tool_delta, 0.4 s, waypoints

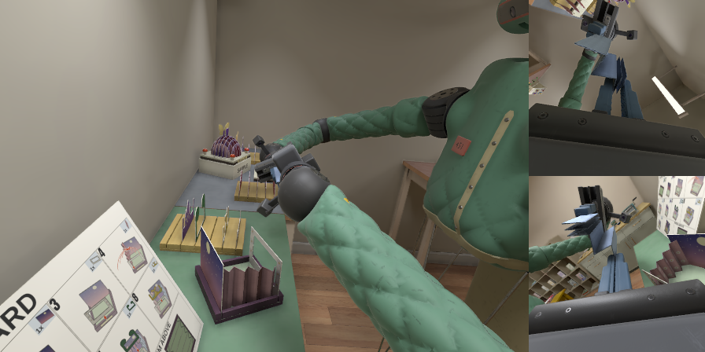R 57 258 725, 3 -1 -100, -90 44 -4, 0. L 73 186 652, -4 1 100, -58 -81 -1, 14. Camera 519, 3 33 94, 100 -8 0

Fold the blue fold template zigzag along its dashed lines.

R500501500501499477501 L486501500501499519510
